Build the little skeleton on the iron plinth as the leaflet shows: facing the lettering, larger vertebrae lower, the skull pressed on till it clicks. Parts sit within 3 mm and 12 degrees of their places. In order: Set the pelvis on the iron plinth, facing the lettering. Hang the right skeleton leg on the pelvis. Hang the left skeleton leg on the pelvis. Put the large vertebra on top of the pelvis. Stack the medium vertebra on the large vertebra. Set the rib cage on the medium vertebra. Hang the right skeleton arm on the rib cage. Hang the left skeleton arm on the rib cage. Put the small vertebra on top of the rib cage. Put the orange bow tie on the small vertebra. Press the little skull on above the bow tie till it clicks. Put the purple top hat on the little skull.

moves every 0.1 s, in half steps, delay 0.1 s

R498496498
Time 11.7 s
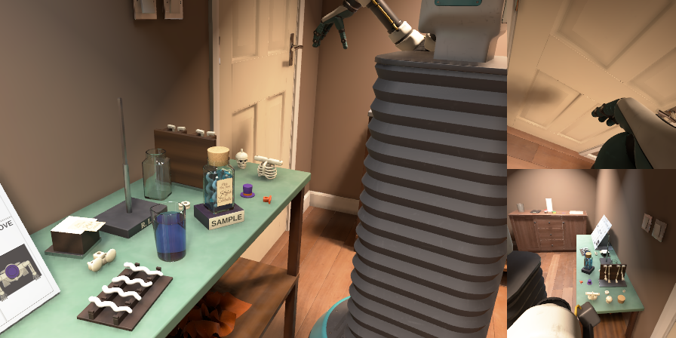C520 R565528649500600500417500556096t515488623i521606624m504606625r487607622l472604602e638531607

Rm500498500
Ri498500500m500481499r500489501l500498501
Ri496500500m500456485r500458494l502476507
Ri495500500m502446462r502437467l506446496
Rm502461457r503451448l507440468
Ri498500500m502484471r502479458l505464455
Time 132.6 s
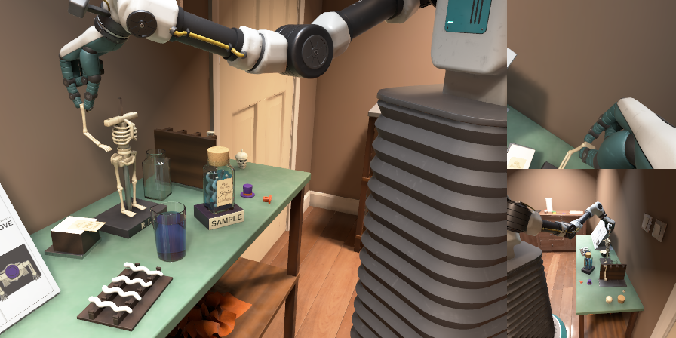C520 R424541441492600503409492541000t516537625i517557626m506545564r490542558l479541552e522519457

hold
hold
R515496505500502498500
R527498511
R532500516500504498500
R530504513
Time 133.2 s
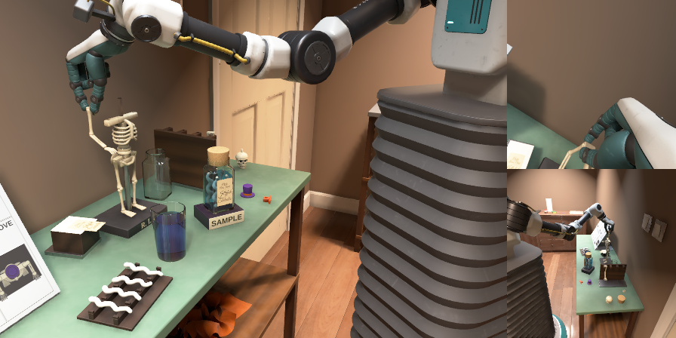C520 R427542442493600503410492542000t516537625i517557626m506545564r490542558l479541552e524523458

R523506510
R515508505500502500500
R508504501
hold
hold
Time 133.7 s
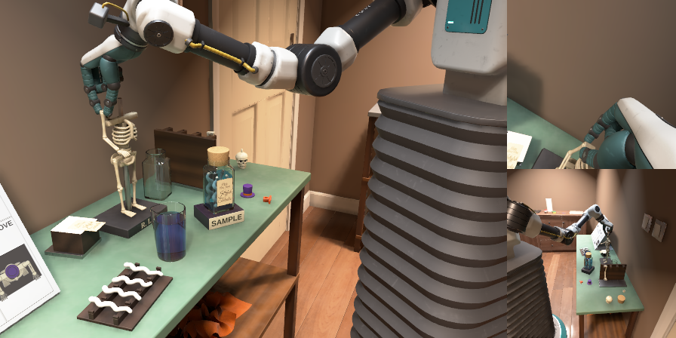C520 R430544444494600503411493544000t516537625i517557626m506545564r490542558l479541552e526526458

hold
R502498500
R502498502
R501500504498500500500
R502500502
R502502502
hold
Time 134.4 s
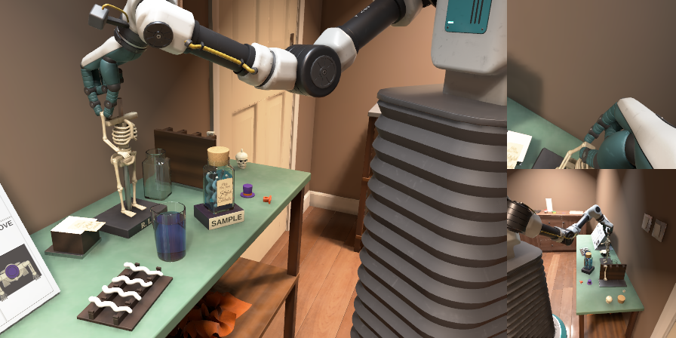C520 R430545445494600502411493544000t516537625i517557626m506545564r490542558l479541552e526526459

R504504501
R504504499
hold
R502498498
hold
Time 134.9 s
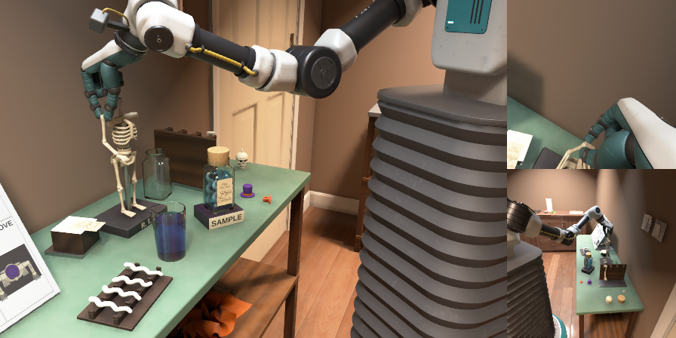C520 R430546445494600503411493544000t516537625i517557626m506545564r490542558l479541552e526527459

hold
hold
R504496501502498498500
R502498500505496497500
R502502498
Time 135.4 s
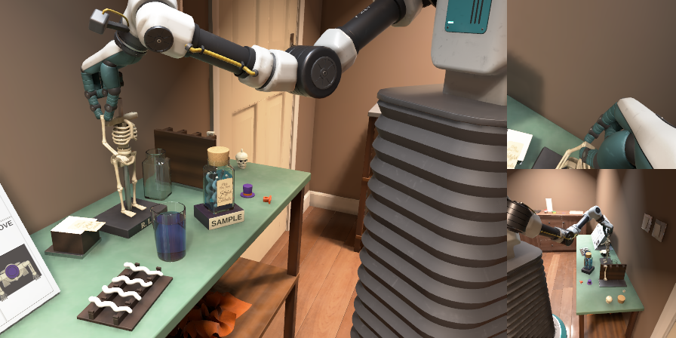C520 R430546445495600504410494543000t516537625i517557626m506545564r490542558l479541552e526527459

R502506498
hold
R504500501
hold
hold
Rt500504499i500496499
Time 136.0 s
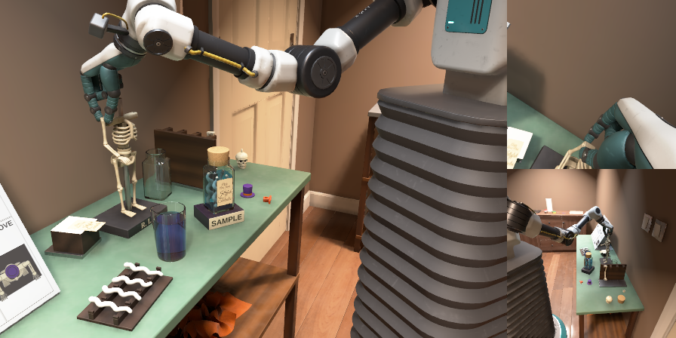C520 R430547444495600504410494543000t516536625i516558626m506545564r490542558l479541552e526527459

Rt499500500i500499500
Rt500498500i500502500
Rt500496500i500504500
Rt500495499i500505499m500500502r500500502l500500502
Ri499504499m500498504r500500503l500500503
Rt499498500i499502500m500499503r500500504l500500503
Ri499500500m500498505r499500503l501498503
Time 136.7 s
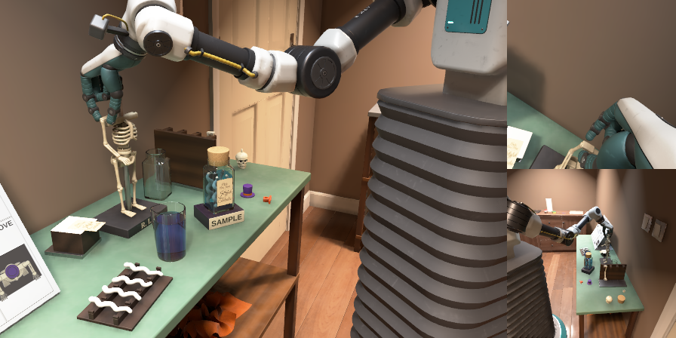C520 R430548445495600504410494543007t516531624i516563625m507543567r490542561l478541555e526527459

R502490498l500498503
R502482498t500501500m500499504r500500502l500498503
R505472497r500500502l500500502
R505464497m500501502
R505460497r500499501
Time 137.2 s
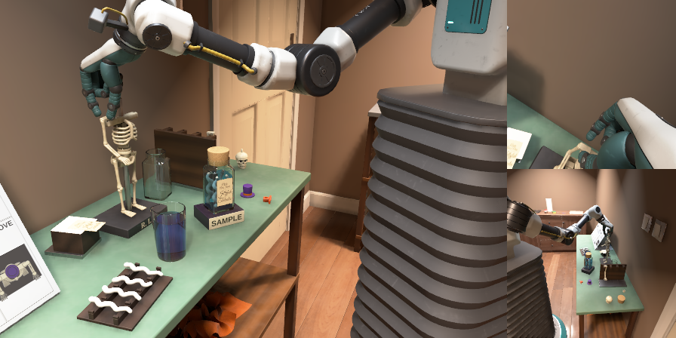C520 R430545445495600504410494543006t515531625i515563625m507542572r490542564l478539559e526526459

R504458499m500501501r500499501
R504468499m500501501
R504480499r500499501
hold
hold
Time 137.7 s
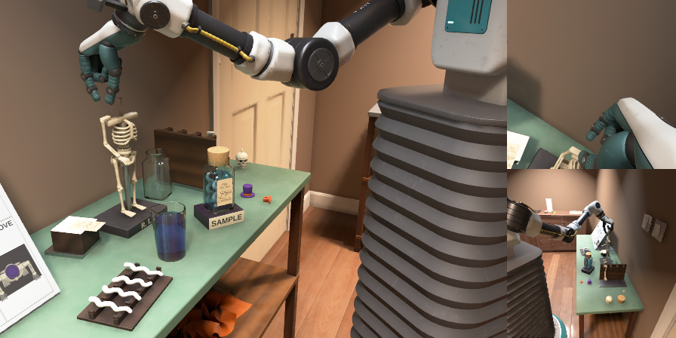C520 R431538444495600504410494543007t515531625i515563625m507543574r490541565l478539559e524523458

hold
R504494499500494500500
R504492501500486502500
R505486507500478502500
R508480512500474502500
R513470520498468500500
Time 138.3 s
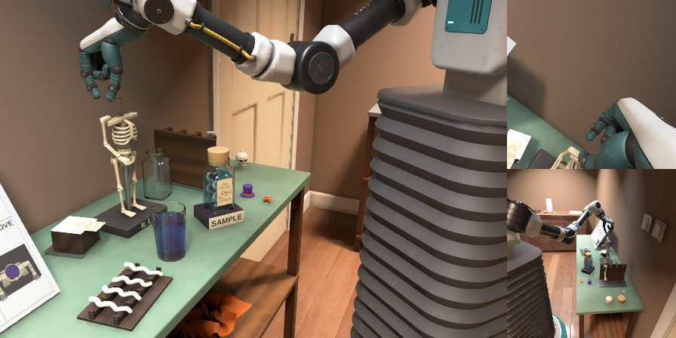C520 R431536445494600503405493531007t515531625i515563625m507544574r490540566l478539559e525526460

R516464527498466500500
R518462536498462500500
R520466540498462500500
R521468544498460500500
R521472544498460500500
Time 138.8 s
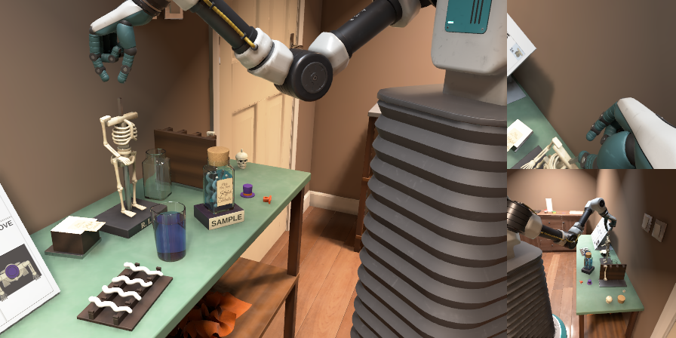C520 R435529454494600500400494501007t515531625i515563625m507544574r490540566l478539559e523530470

R518476539496460499500
R515480531496460497500
R512480522498462498500
R510482514498466498500
R507484507498470498500
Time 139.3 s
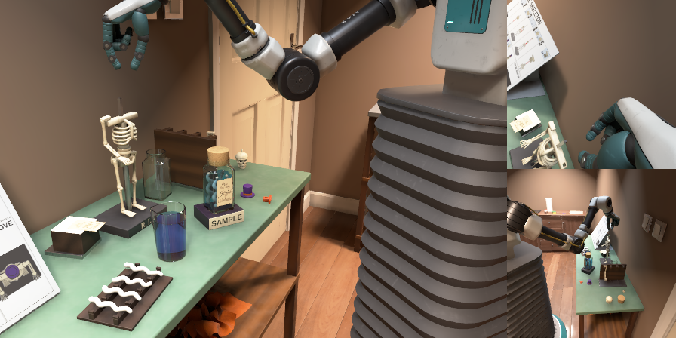C520 R438525461496600496405495469007t515531625i515563625m507544574r490540566l478539559e519531484

R506488503498474498500
R504490501498480500500
R502494498498486500500
R502494498498492500500
R502496498
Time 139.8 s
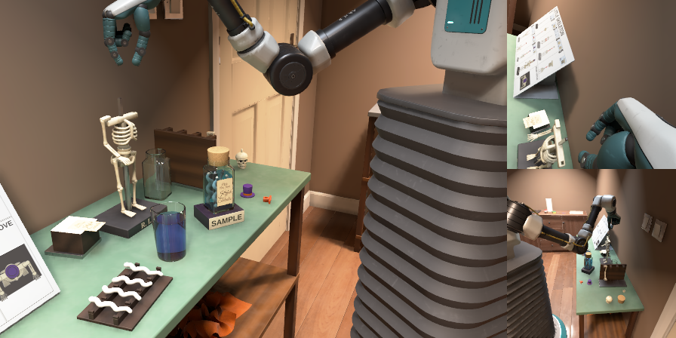C520 R438523461498600495411495454007t515531625i515563625m507544574r490540566l478539559e517529488

hold
hold
B500502496
B502508485
B504518468
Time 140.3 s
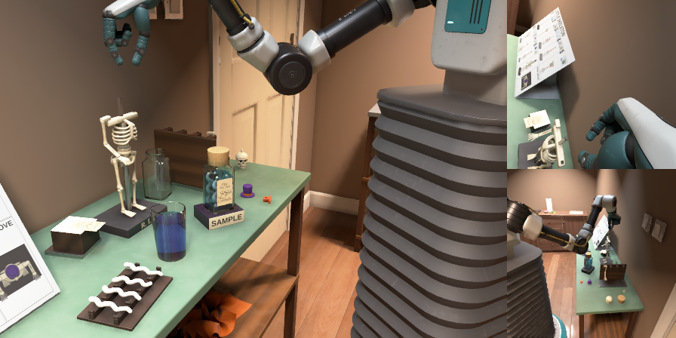C520 R438524464498600494411495456007t515531625i515563625m507544574r490540566l478539559e518529489

B506526453
B508533441
B510537432
B510539428
B510538430
